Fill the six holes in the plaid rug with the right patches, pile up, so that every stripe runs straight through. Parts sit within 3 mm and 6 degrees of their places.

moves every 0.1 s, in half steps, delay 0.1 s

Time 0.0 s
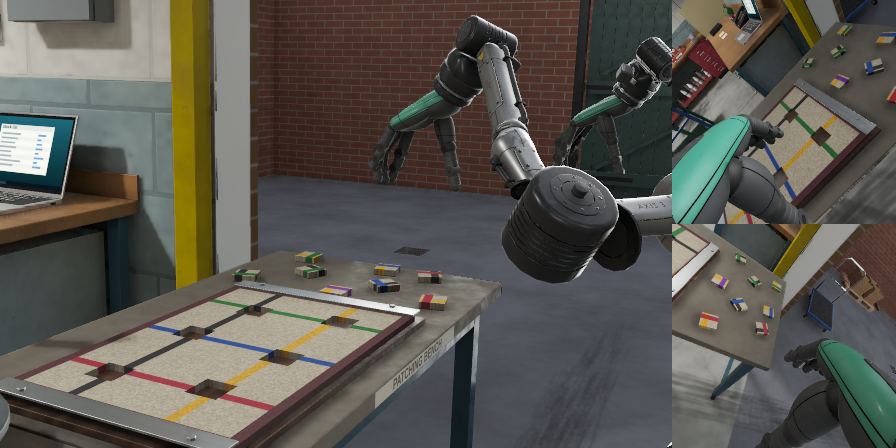C512 R619544611500600500424500565096t515488623i521606624m504606625r487607622l472604602e706527636 L533542534501600500577499436096t515512623i521394624m504394625r487393622l472396602e560541449

hold
B501501500
B505502500
B511505500
B517507500
B522510500
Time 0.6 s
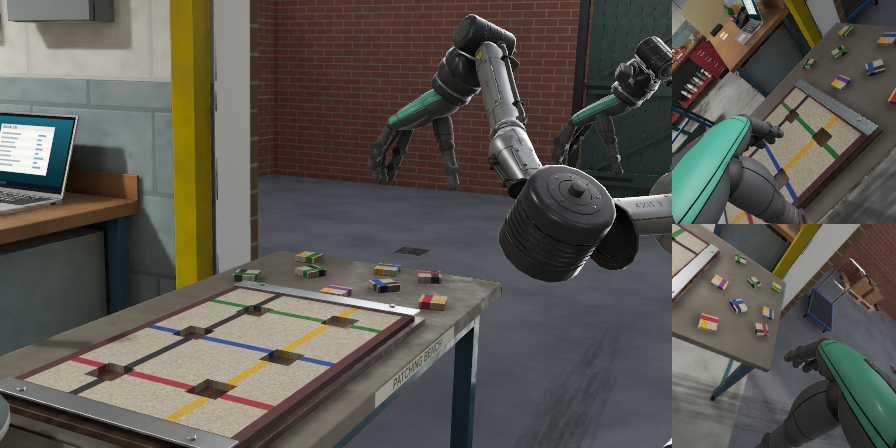C512 R617544612499600500424500565096t515488623i521606624m504606625r487607622l472604602e702527637 L531542535500600500577500436096t515512623i521394624m504394625r487393622l472396602e556541450

B527512500
B531514500
L498500499 B534516500
B537517499
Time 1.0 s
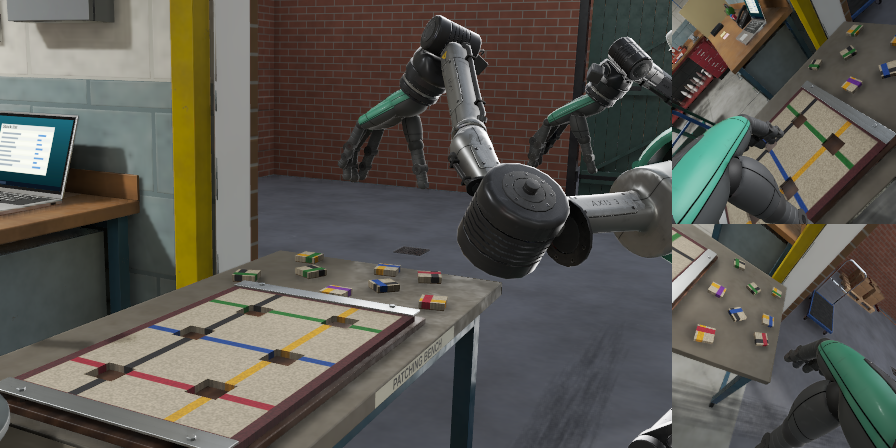C512 R604544616500600500424500565096t515488623i521606624m504606625r487607622l472604602e689527641 L518542539500600500577500436096t515512623i521394624m504394625r487393622l472396602e543541454

B539518499
B541518500
B542519500
B542519500
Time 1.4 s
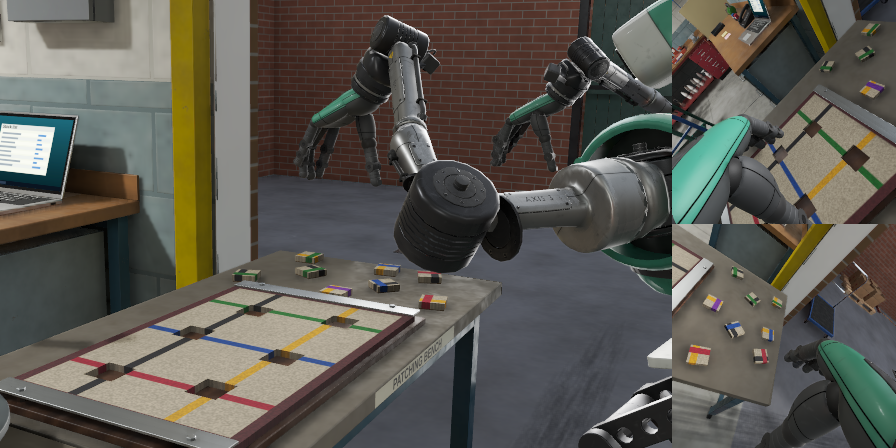C512 R587544621500600500424500565096t515488623i521606624m504606625r487607622l472604602e671527646 L501542544500600500577499436096t515512623i521394624m504394625r487393622l472396602e525541459

B541519500
B539518500
R503498499 B537517500
B534515500
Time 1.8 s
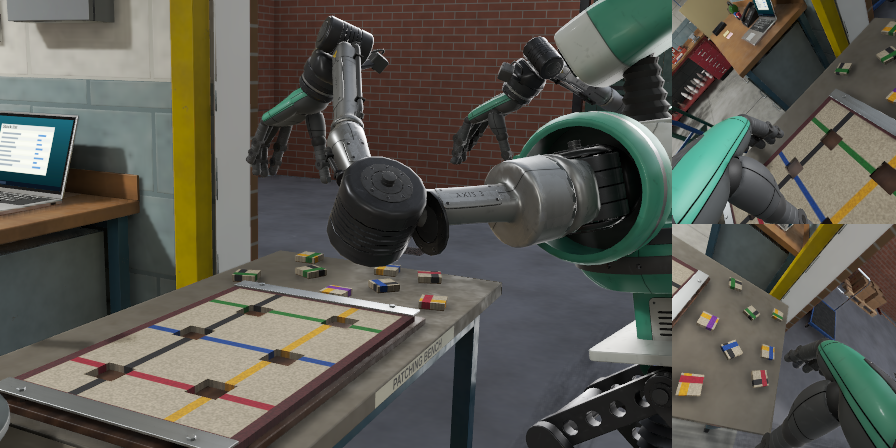C512 R568544626500600500424500565096t515488623i521606624m504606625r487607622l472604602e654527651 L482542549501600500577499436096t515512623i521394624m504394625r487393622l472396602e508541464

B531513500
B526512499
B522510499
B517508500
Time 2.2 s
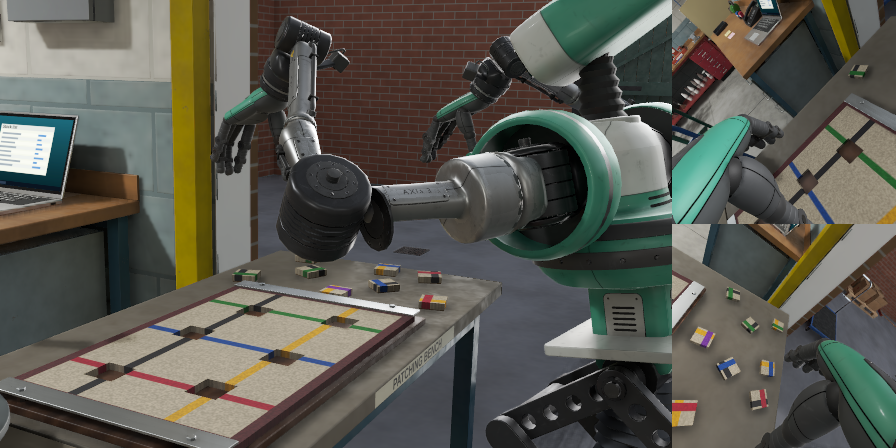C512 R556544630500600500424500566096t515488623i521606624m504606625r487607622l472604602e642527655 L469542553501600500577499436096t515512623i521394624m504394625r487393622l472396602e496541468

B511505500
B505502500
hold
hold
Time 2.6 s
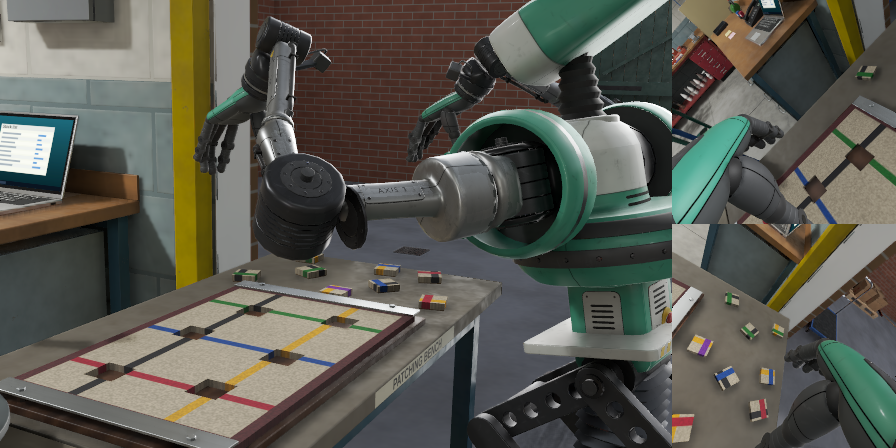C512 R551544631500600500425500566096t515488623i521606624m504606625r487607622l472604602e639527656 L465542554501600500577499436096t515512623i521394624m504394625r487393622l472396602e492541469

hold
hold
hold
hold
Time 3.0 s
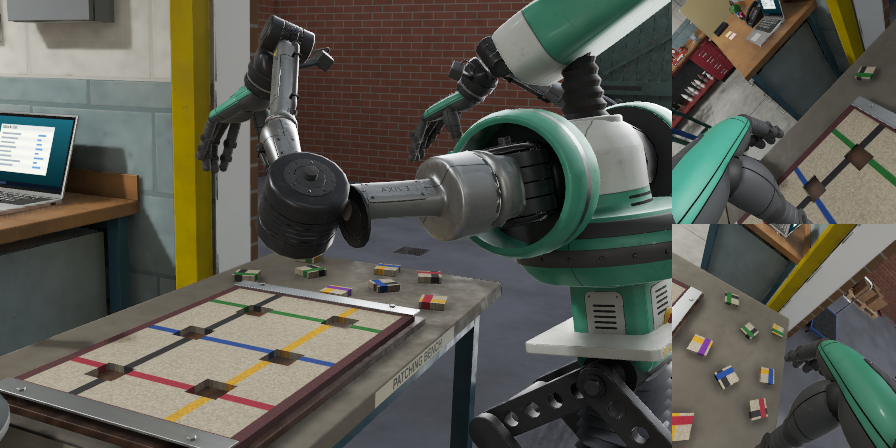C512 R552544631500600500424500566096t515488623i521606624m504606625r487607622l472604602e639527656 L466542554500600500577499436096t515512623i521394624m504394625r487393622l472396602e493541469

Li501500500r500513502l500503502
Li502500500m501500500r500546492l502524507
Li502500500m502500500r502560468l506556494
Lr503547450l507559464
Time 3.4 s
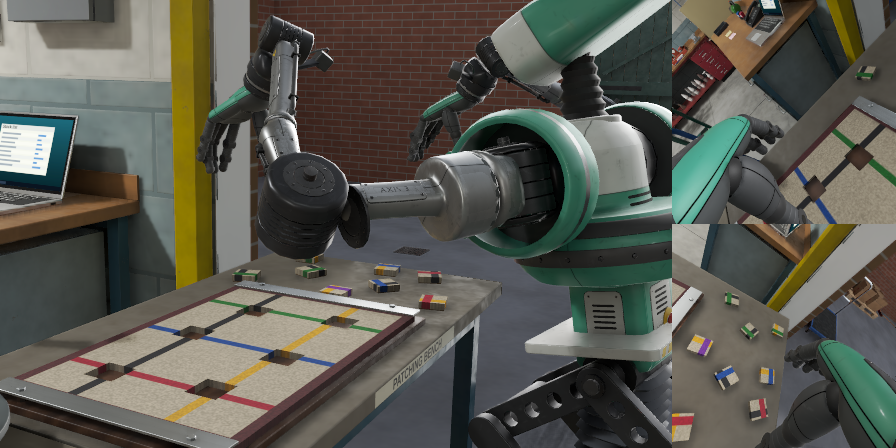C512 R552544631500600500425500566096t515488623i521606624m504606625r487607622l472604602e639527656 L466542554500600500577499436096t515512623i523395624m505394625r487429619l473414609e493541469

Lr502518456l504535454
Lr501503477l501506469
Ll500499487
Lt500499500i500503501m500501500r500500498l501499495
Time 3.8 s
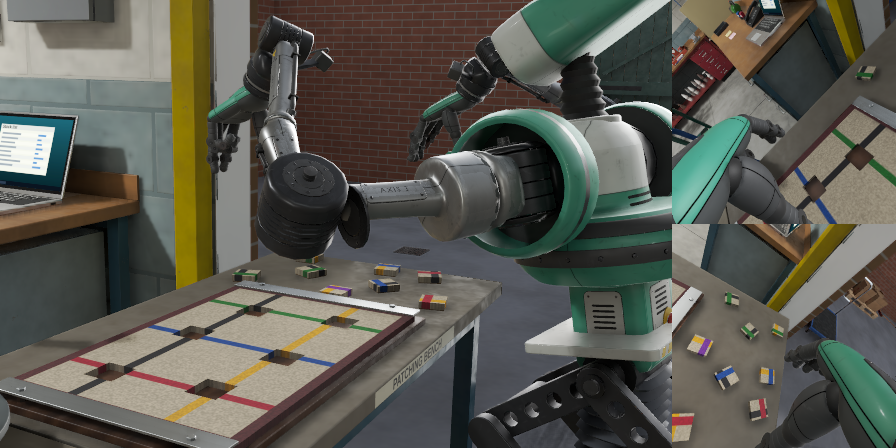C512 R552544631500600500424500566096t515488623i521606624m504606625r487607622l472604602e639527656 L466542554500600500577499436096t515512623i523394624m506394625r490460567l478461563e493541469

R504498514502502501500 L500498500502500501500t500494501i500510501m500507500
R508498532504506501500 L500498500503500503500t500489501i500514501m500512500
R515500556501512503500 L503500499t500485501i501512500m500512500
R519500576499514502500 L503500499t500487500i501510500m500512500
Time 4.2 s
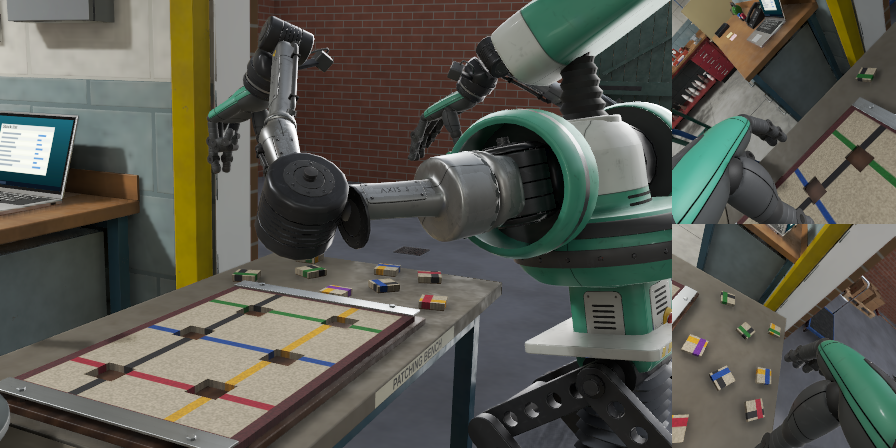C512 R553544635499600501426499568096t515488623i521606624m504606625r487607622l472604602e643528655 L466542554499600501577501436083t515503624i523407626m506403625r490460566l479461560e493541468

R522500592500518500500 Lt500495500i500504500m500506500
R523498601502520501500 Lt500495500i500503500m500505500
R524500603500520500500 Lt500495500m500501500
R525498606500520500500 Lt500499500i500499500
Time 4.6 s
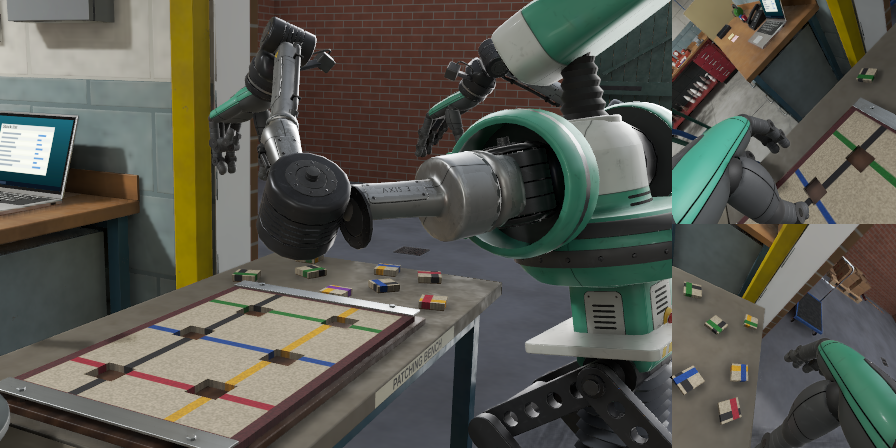C512 R558544655499600501436498577096t515488623i521606624m504606625r487607622l472604602e651531654 L466542554499600501577501436065t515493624i524414626m506412625r490460566l479461560e493541468

R525500601502518501500 Lt500497500i500502500m500502500
R523500594503518499500 Lt501488499i499507499m500507499r500500498l500500498
R518500578503516499500 Lt499500500i500501500m500502500r500500499l500501500
R512498559500512500500 Lt500504500r500500501
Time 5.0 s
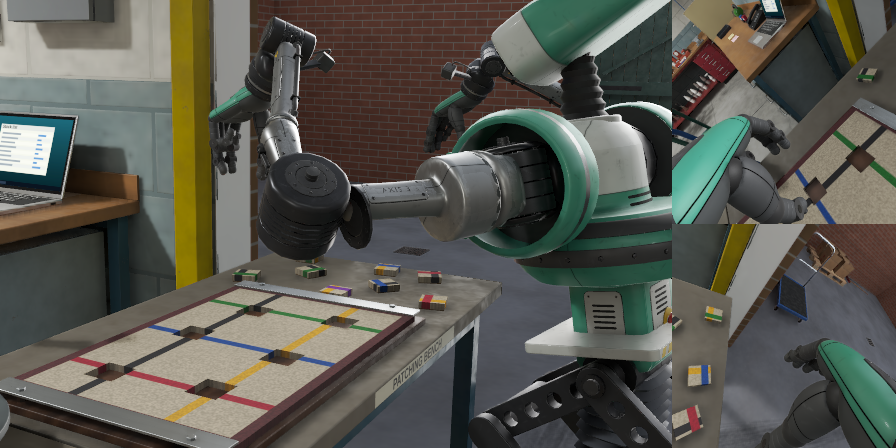C512 R563544675500600501447499585096t515488623i521606624m504606625r487607622l472604602e654532653 L466542554499600501577501436052t516485624i523418625m506417625r490460565l479461559e493541468

R507498534 Lr500500501l500500501
R504498512502502501500
R502500501 Lt500501500
hold
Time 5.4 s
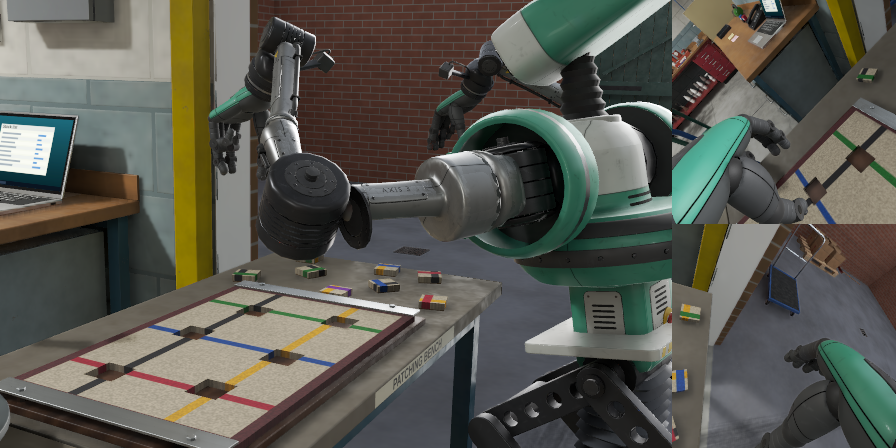C512 R565544682499600502450498587096t515488623i521606624m504606625r487607622l472604602e654533653 L466542554499600501577501436061t515491624i524415626m506415625r490460566l478461560e493541468

R500500500
L499500502
L500504513501504498500
L501510528502510494500
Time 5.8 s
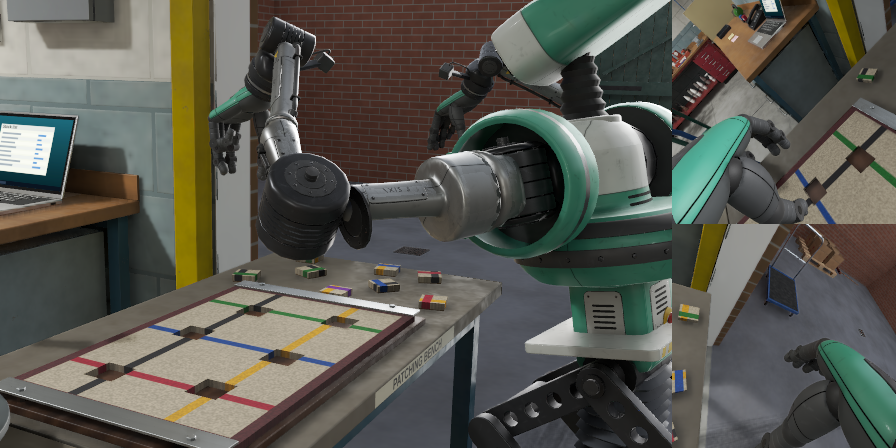C512 R565544682499600502450498587096t515488623i521606624m504606625r487607622l472604602e654533653 L466542555500600501576501435062t515492624i524415626m506415625r490460566l478461560e493541468

L503516547503516492500
L507522568504522489500e483508545
L511528586503528486500e480508559
L519534601505534485500e479508567
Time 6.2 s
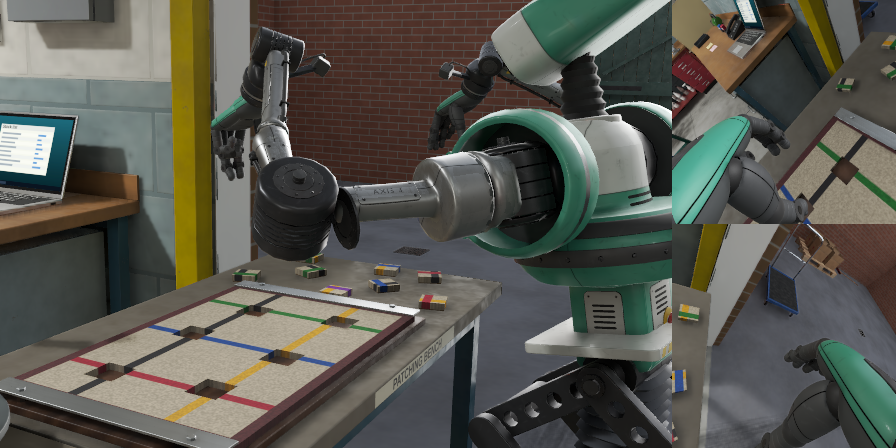C512 R565544682499600502450498587096t515488623i521606624m504606625r487607622l472604602e654532653 L467547568508600502565497424062t515492624i524415626m506415625r490460566l478461560e489543478

Re501496498 L528540617506538483500e481510580
L539546629506540483500e484508592
L550548639505540485500e490506604
L563556646504540487500e498508611
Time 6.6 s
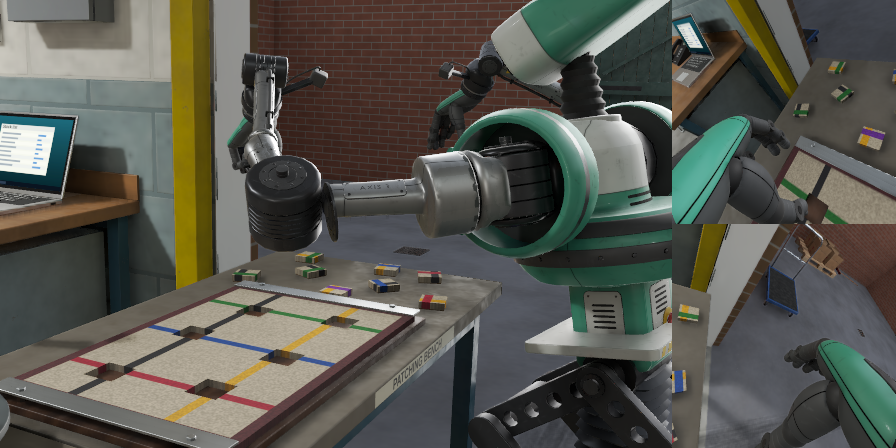C512 R565544682499600502450498587096t515488623i521606624m504606625r487607622l472604602e654532653 L475556594521598501541492409062t515492624i524415626m506415625r490460566l478461560e486544497

L575556648506542489500e507504616
L586560645506540494500e517500618
L594560641505538497500e528496617
L598560635506536500500e537492614
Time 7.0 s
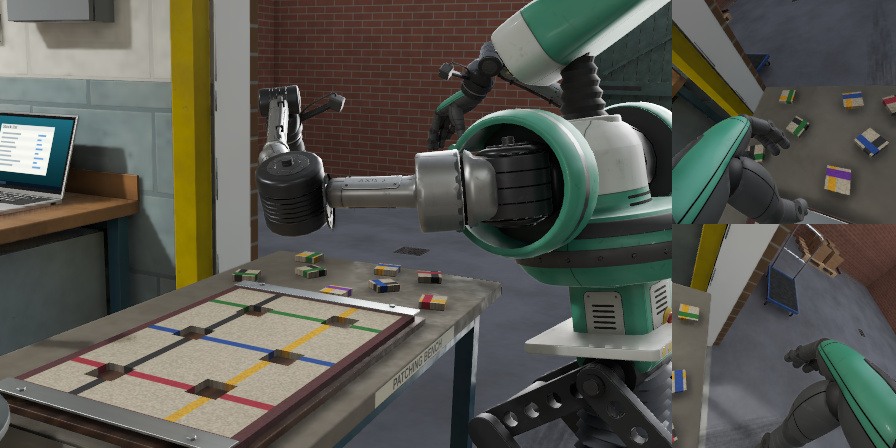C512 R565544682499600502450498587096t515488623i521606624m504606625r487607622l472604602e654532653 L492569624526596496512493401062t515492624i524415626m506415625r490460566l478461560e490544522

L597560624507534504500e546490608
L596556610508530509500e553490600
L591548598508526513500e557488589
L585544586508524515500e560488579
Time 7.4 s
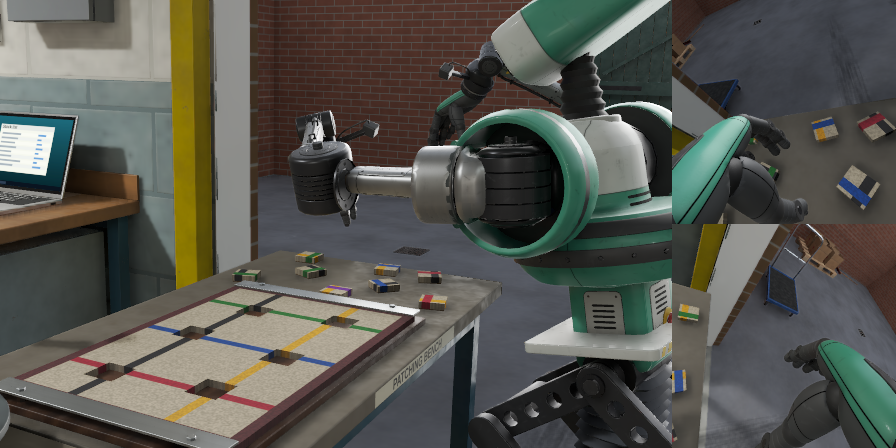C512 R565544682499600502450498587096t515488623i521606624m504606625r487607622l472604602e654532653 L512580648520598494490496401062t515492624i524415626m506415625r490460566l478461560e501542544

L576536576509522518500e561488569
L566530567509518518500e559488558
L555522555509516516500e554490548
L547516543510512514500e542492538
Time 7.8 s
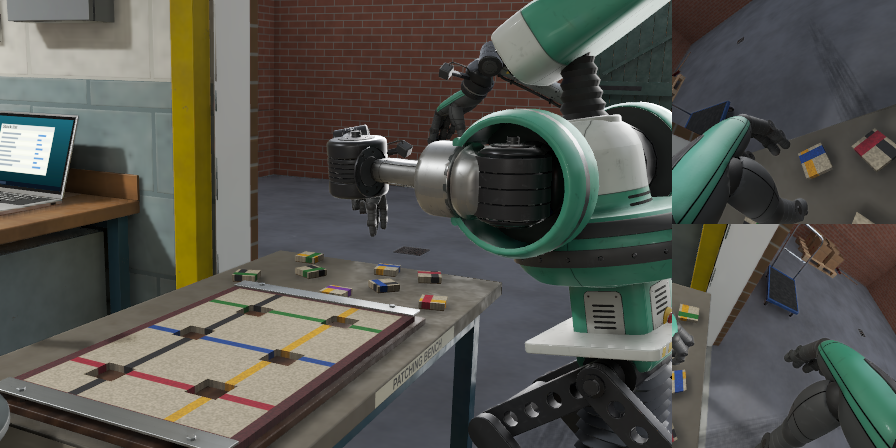C512 R565544682499600502450498587096t515488623i521606624m504606625r487607622l472604602e654532653 L525587662508600497476499403062t515492624i524415626m506415625r490460566l478461560e514539557

L535508533508510513500e535494527
L524506523505506510500e527496520
L513502513504504506500e513496511
hold
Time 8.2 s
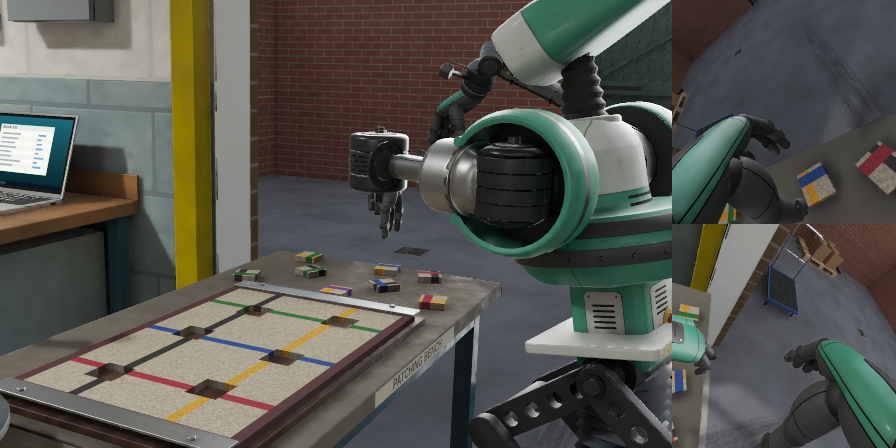C512 R565544682499600502450498587096t515488623i521606624m504606625r487607622l472604602e654532653 L531589668501600501471501404062t515492624i524415626m506415625r490460566l478461560e520538561

L502500501
hold
L500500500
L500500500
L500516500
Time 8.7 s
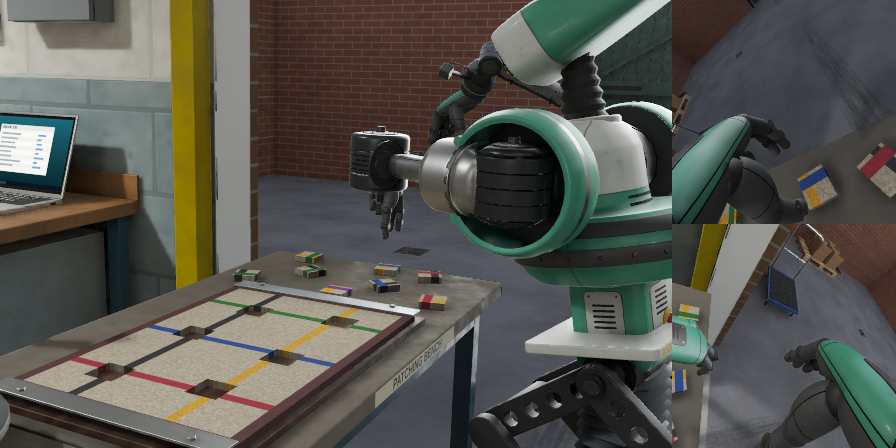C512 R565544682499600502450498587096t515488623i521606624m504606625r487607622l472604602e655532653 L531589668501600502471502404062t515492624i524415626m506415625r490460566l478461560e520538561

L499534497
L499544497
L498544499
L500544500500498500500
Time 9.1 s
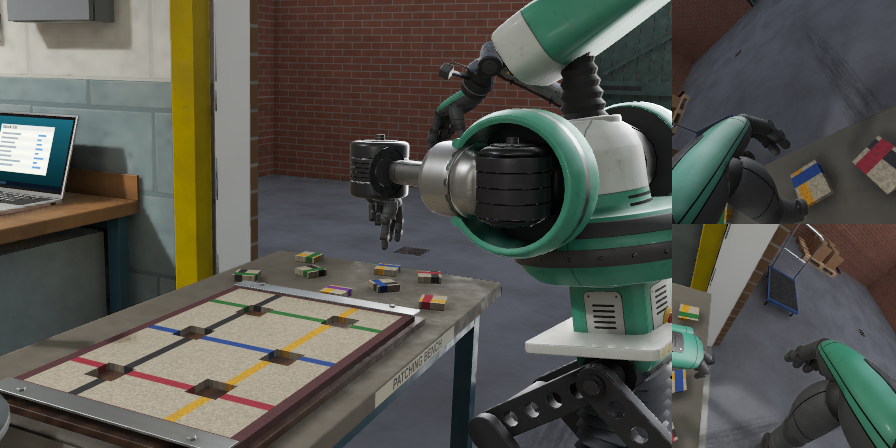C512 R565544682499600502450498587096t515488623i521606624m504606625r487607622l472604602e655532653 L530597668501600502470502404062t515492624i524415626m506415625r490460566l478461560e520543561

L498544499
L498544499
L498544499
L500534500
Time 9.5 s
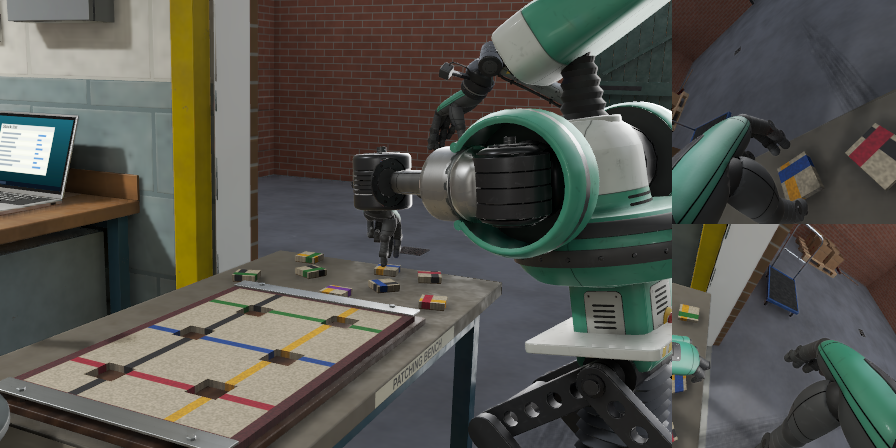C512 R565544682499600502450498587096t515488623i521606624m504606625r487607622l472604602e655532653 L530607668501600502471502404062t515492624i524415626m506415625r490460566l478461560e521548562

L500524500
L500516500
L500512500
L500506500
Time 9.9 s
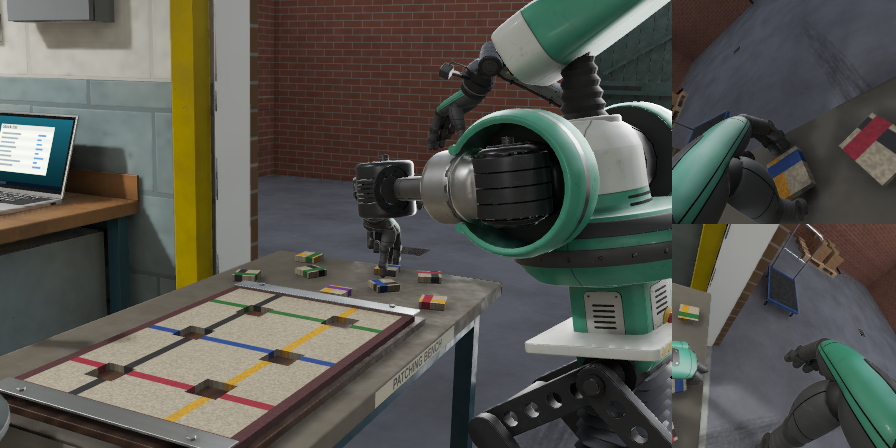C512 R565544682499600502450498587096t515488623i521606624m504606625r487607622l472604602e655532653 L530610668501600502471502404062t515492624i524415626m506415625r490460566l478461560e523550562

hold
Lt500499500
hold
Lt500497500i500502500m500502500
L498502499t500494500i500504500m500505500
L500500500i500504500
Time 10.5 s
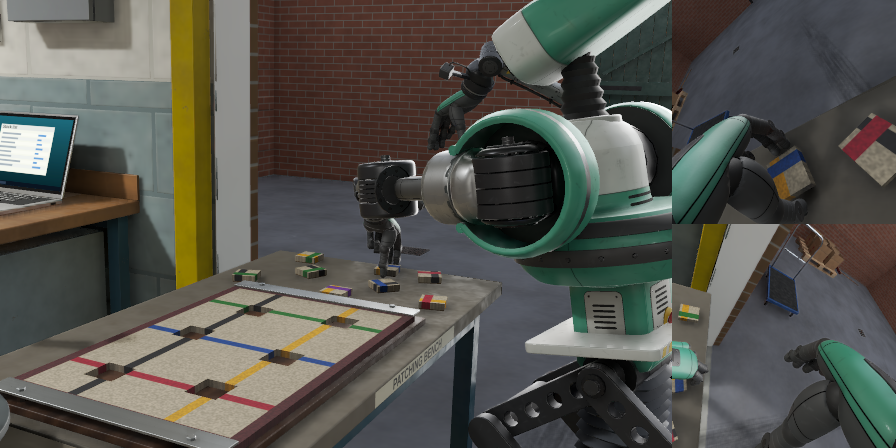C512 R565544682499600502450498587096t515488623i521606624m504606625r487607622l472604602e655532653 L530611668500600501471501404060t515492624i524416626m506416625r490460566l478461560e523550562

L500498500i500505500m501505500
Lt500495500i500505500m501504500
Lt501500500i500501500m500501500
Lt500498500i500501500m500501500r500500499l500500499
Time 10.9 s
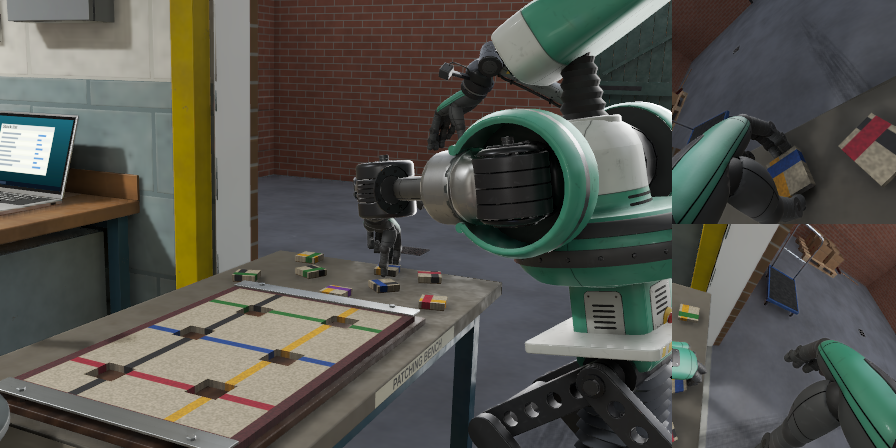C512 R565544682499600502450498587096t515488623i521606624m504606625r487607622l472604602e655532653 L530610668501600501471502404049t515486624i524422626m507422625r490460566l478461560e523550562

L500500500
Lt500498500r500500499l501500498
Li500501500m500501500
hold
L500496500t500498500r500499499
L500492500m500501500
L500482500i500501500
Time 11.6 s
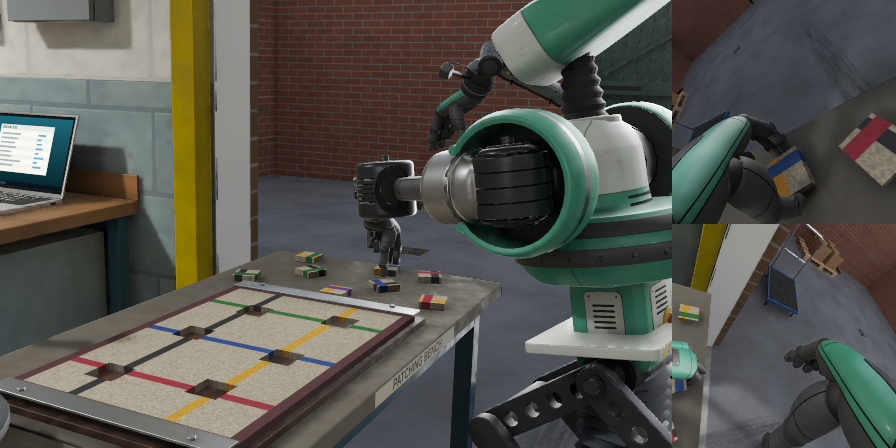C512 R565544682499600502450498587096t515488623i521606624m504606625r487607622l472604602e655532653 L530610668501600502471502404048t515486624i524423626m507423625r490460564l479461558e522550562

L500474500
L501468498e492476499
L501466498t500498500e492476499
L500474500
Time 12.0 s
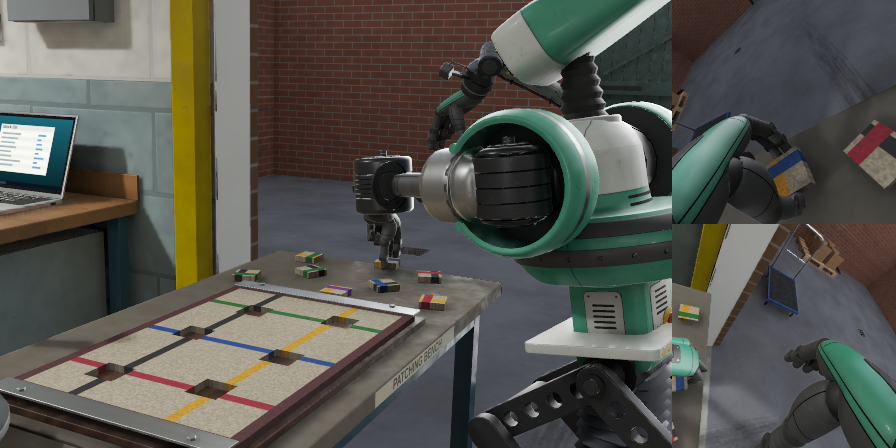C512 R565544682499600502450498587096t515488623i521606624m504606625r487607622l472604602e655532653 L530605668501600502471502404047t515485624i524423626m507423625r490459564l479461558e521546561

Lm500501500
hold
hold
L493490483
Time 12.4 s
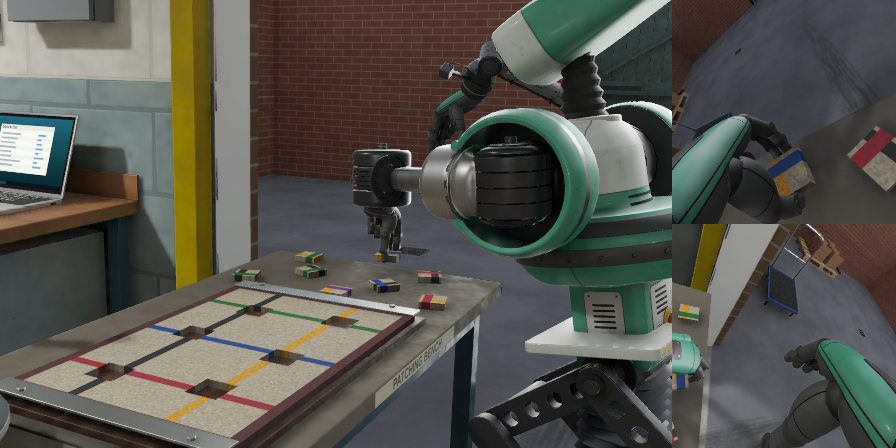C512 R565544682499600502450498587096t515488623i521606624m504606625r487607622l472604602e655532653 L530602668501600502471502404047t515485624i524423626m507423626r490459564l479461558e521545561

L488480462
L480468440500502500500e426488443
L476464427500504500500e424490432
L471464412e422486419
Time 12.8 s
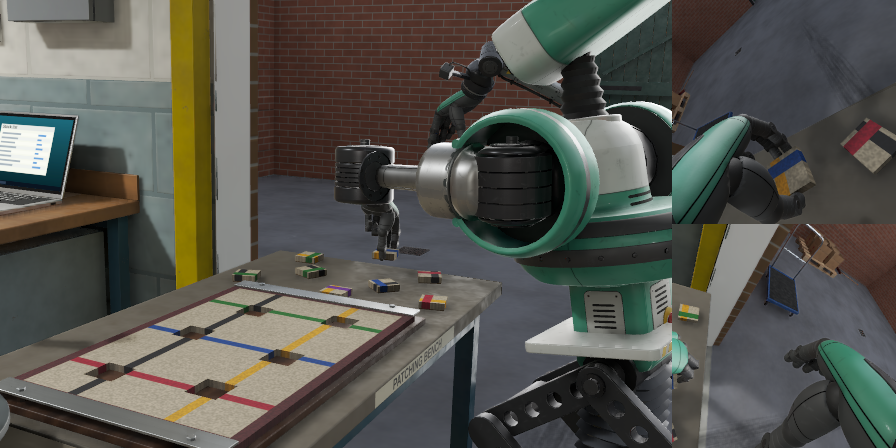C512 R565544682499600502450498587096t515488623i521606624m504606625r487607622l472604602e654532653 L527598659500600502471502404047t515485624i524423626m507423626r490459564l479461558e507543551

L468470402500504500500e427482410
L466484395498504499500e435488404
L466494395498504499500e446494404
L466500395498504499500e455498402
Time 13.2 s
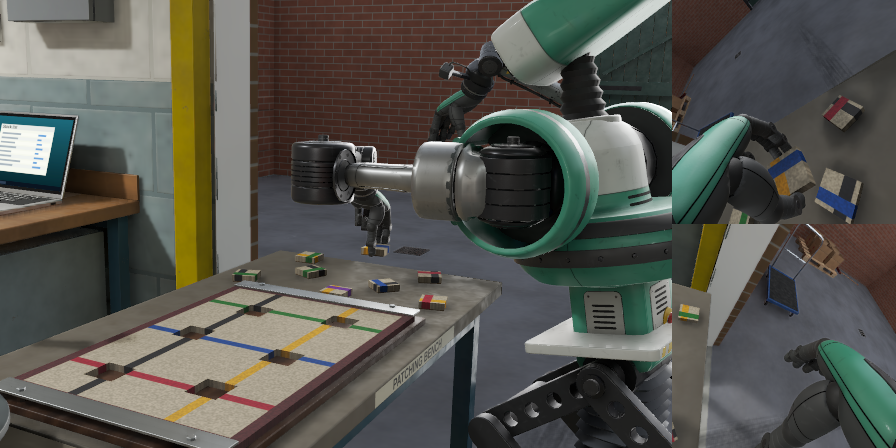C512 R565544682499600502450498587096t515488623i521606624m504606625r487607622l472604602e654532653 L521593639500600502468502405047t515485624i524423626m507423626r490459564l479461558e493540531

L466500395498504499500e464500399
L466500395498504499500e471500397
L466498395498504499500e480500396
L466502394498504499500e487502394
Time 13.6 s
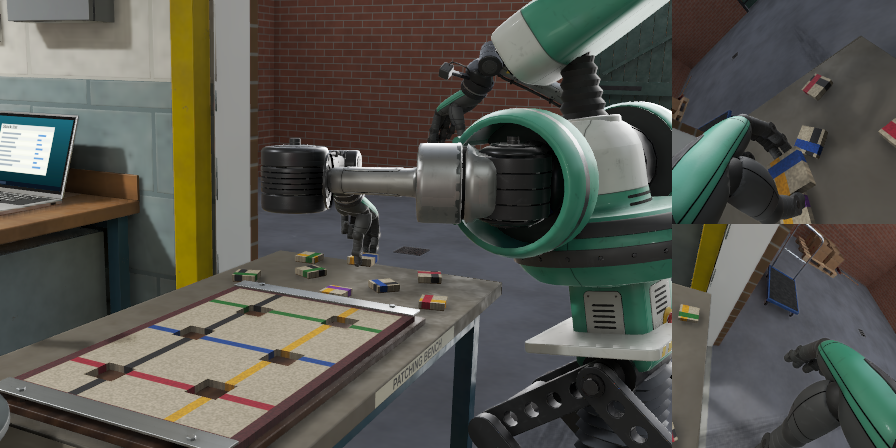C512 R565544682499600502450498587096t515488623i521606624m504606625r487607622l472604602e654532653 L514593617500600503466502406047t515485624i524423626m507423626r490459564l479461558e487540510

L466498395498504499500
L466502395498504499500
L464500395498506499500
L464502393
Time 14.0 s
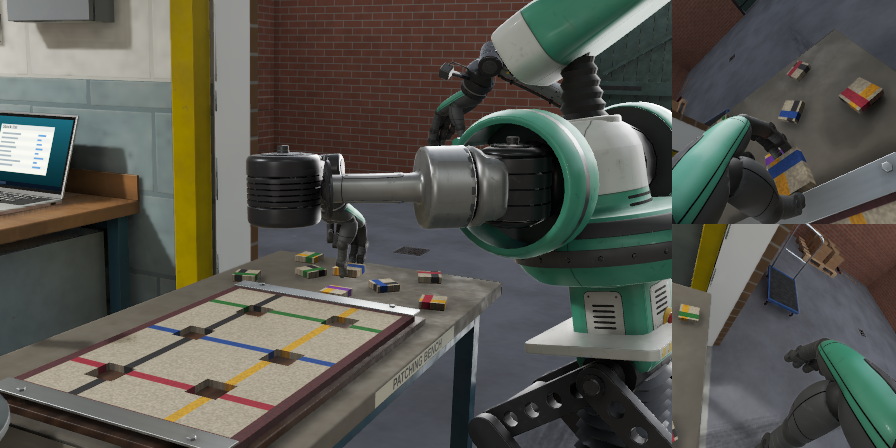C512 R565544682499600502450498587096t515488623i521606624m504606625r487607622l472604602e655532653 L507593596500600503464502407047t515485624i524423626m507423626r490459564l479461558e487541487

L466500395498504499500
L466500395498504499500
L464500395498504499500
L464502395498504499500
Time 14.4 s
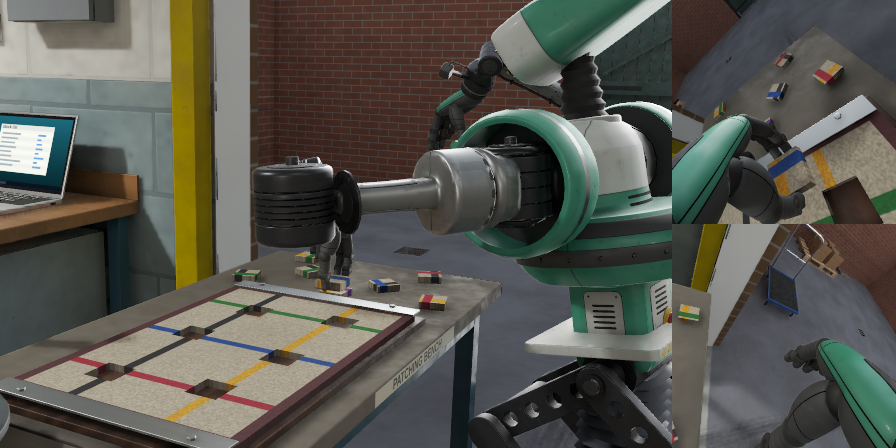C512 R565544682499600502450498587096t515488623i521606624m504606625r487607622l472604602e655532653 L500593574500600502461502408047t515485624i524423626m507423626r490459564l479461558e494541466

L466500395498504499500
L466500394498504499500
L464502393498506499500
L464508395
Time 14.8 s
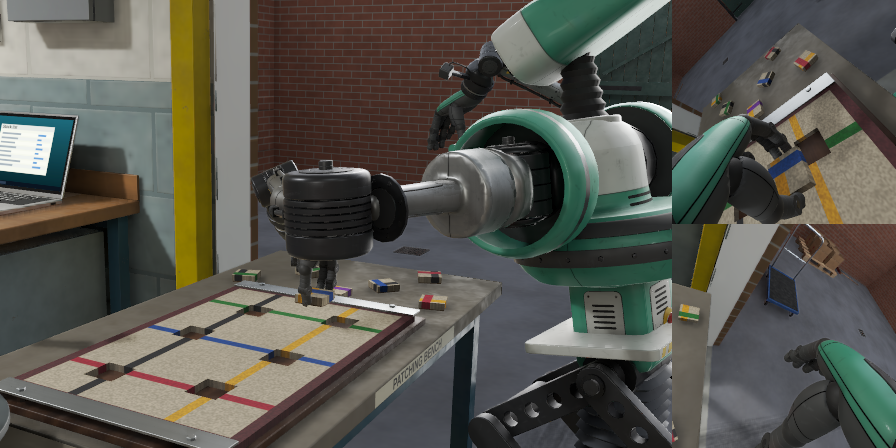C512 R565544682499600502450498587096t515488623i521606624m504606625r487607622l472604602e655532653 L493593552500600502459502409047t515485624i524423626m507423626r490459564l479461558e505539450

L465514397498504499500
L467520404498504499500e549496455
L470524414e541502467
L477522431500502500500
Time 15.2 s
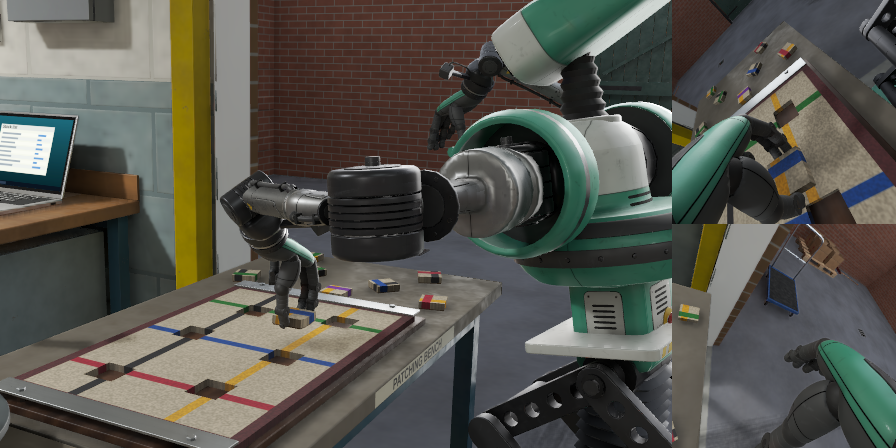C512 R565544682499600502450498587096t515488623i521606624m504606625r487607622l472604602e654532653 L486596532500600502456502410047t515485624i524423626m507423626r490459564l479461558e516538440

L483516450500502500500
L493510472498502499500
hold
hold
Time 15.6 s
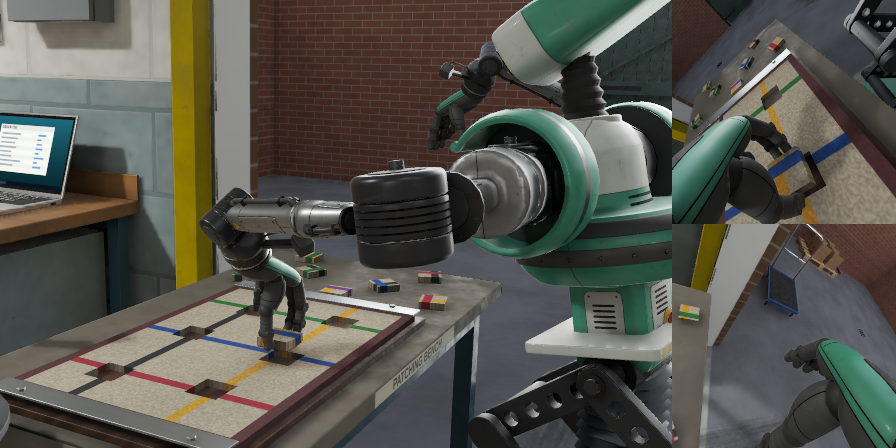C512 R565544682499600502450498587096t515488623i521606624m504606625r487607622l472604602e655532653 L483599523501600502455502411047t515485624i524423626m507423626r490459564l479461558e519537438

hold
L504508501
L506514500500498500500
L506518500
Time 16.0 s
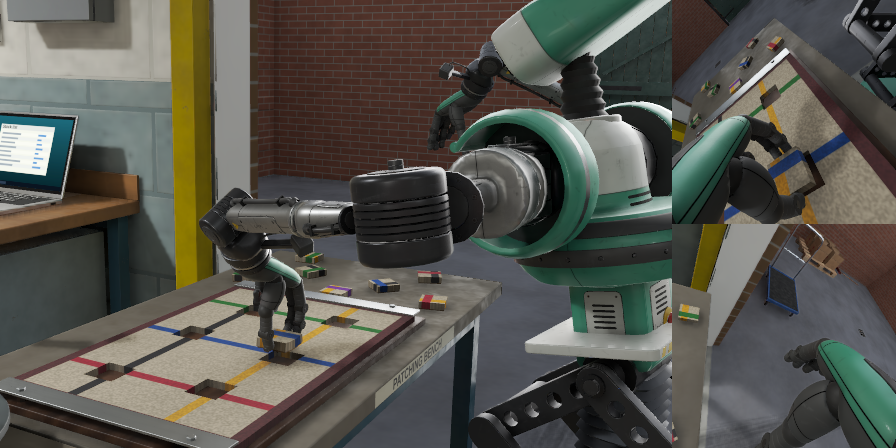C512 R565544682499600502450498587096t515488623i521606624m504606625r487607622l472604602e655532653 L483601523501600501455502411047t515485624i524423626m507423626r490459564l479461558e519537438

L502518501
L502516501
L500512500
hold
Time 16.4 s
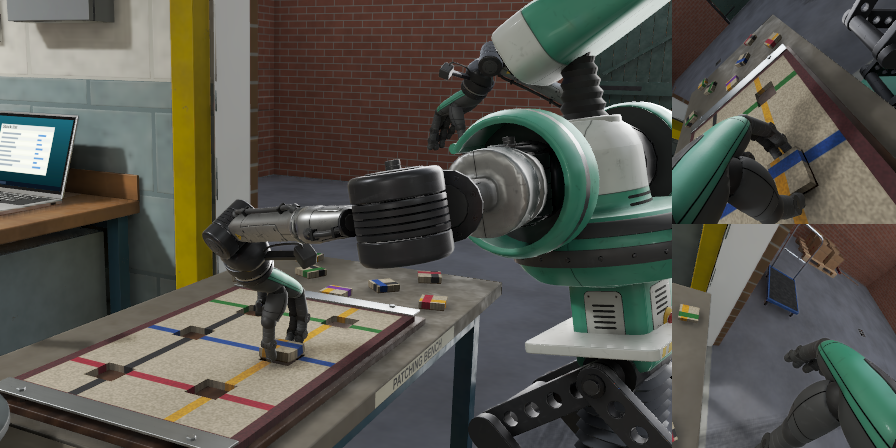C512 R565544682499600502450498587096t515488623i521606624m504606625r487607622l472604602e655532653 L484604523501600501456502410047t515485624i524423626m507423626r490459564l479461558e519537438

hold
hold
Lt500499500
Lt501500500i500500501m500501500
Lt500501500i500499500m500499500
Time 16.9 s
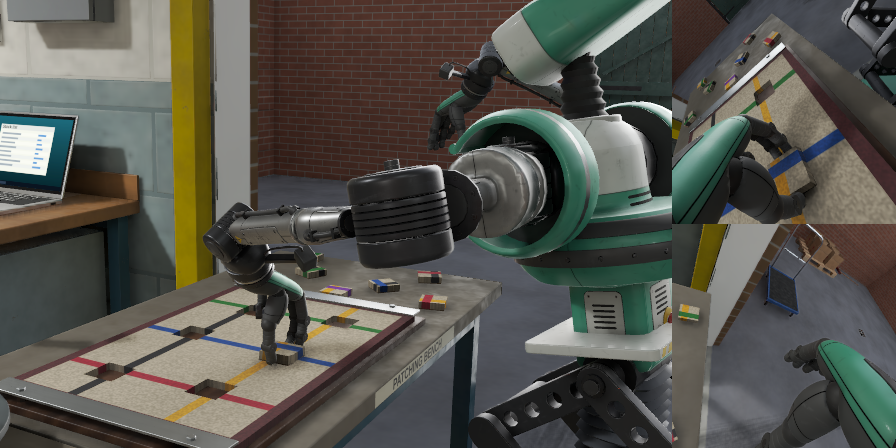C512 R565544682499600502450498587096t515488623i521606624m504606625r487607622l472604602e655532653 L484604523501600501456502410047t515485624i524423626m507423626r490459564l479461558e518537438

Lt500502500i500498500m500498500
Lt500503500i500497499m500497500
Lt500504500i500497500m500497500
Lt500508500i500494500m500494500r500500501l500500501
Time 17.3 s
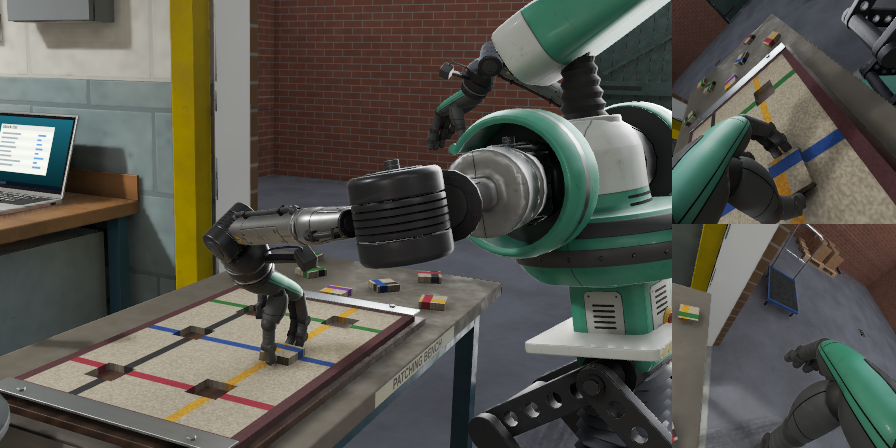C512 R565544682499600502450498587096t515488623i521606624m504606625r487607622l472604602e655532653 L484604523501600501456502410052t515487624i524420626m507421626r490459564l479461558e518537438

Lt500507500i500495500
Lt500506500r500500502l500500501
Lt500501500l500500501
Lt500499500
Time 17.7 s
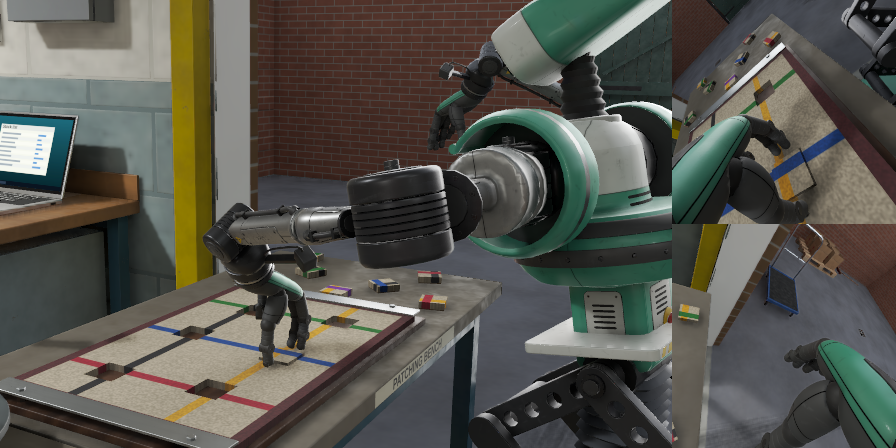C512 R565544682499600502450498587096t515488623i521606624m504606625r487607622l472604602e654532653 L484604523501600501456502410063t515493624i524415626m507415626r490459566l479461559e518537438

Lt500498500
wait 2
L500496500t500499500
L500492500
L500484500t500499500
L500476500t500499500
L500476500t500499500
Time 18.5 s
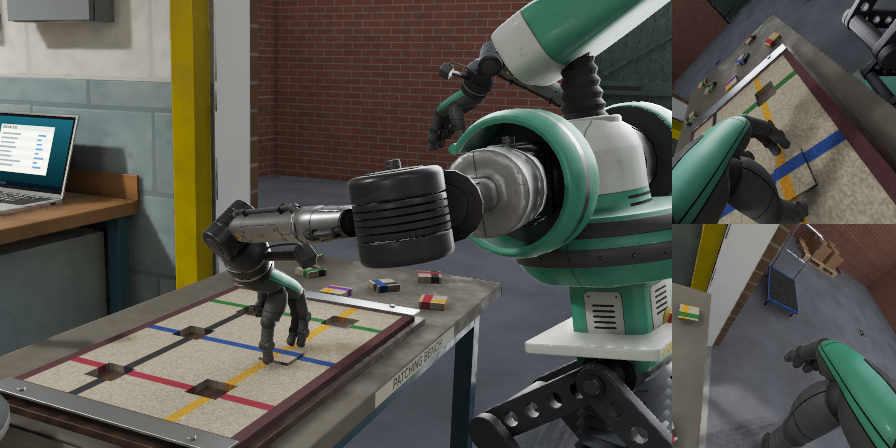C512 R565544682499600502450498587096t515488623i521606624m504606625r487607622l472604602e655532653 L484602523501600501456502410062t515492624i524415626m507415626r490459566l479461559e519537438

hold
hold
hold
L514492515500506500500
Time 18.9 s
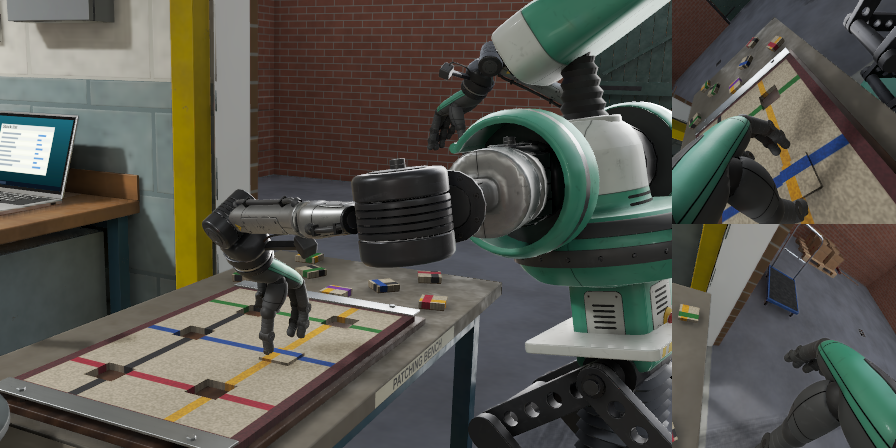C512 R565544682499600502450498587096t515488623i521606624m504606625r487607622l472604602e655532653 L484600523501600502456502410062t515492624i524415626m507415626r490459566l479461559e519537438

L527484532500514500500
L539476553500524500500
L549474567500530500500
L558476577500536500500
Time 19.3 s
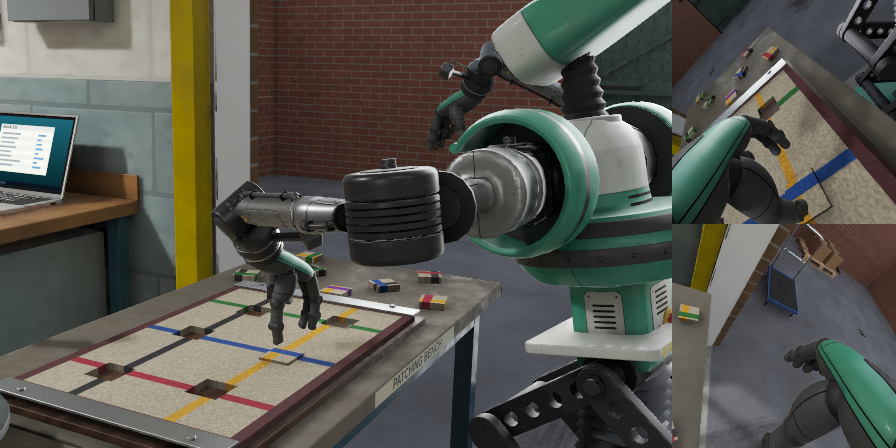C512 R565544682499600502450498587096t515488623i521606624m504606625r487607622l472604602e655532653 L490596531501600501445502416062t515492624i524415626m507415626r490459566l479461559e513538442

L563482582500538500500
L566488586500538500500
L566494586500538500500
L566498586501538498500e436504590
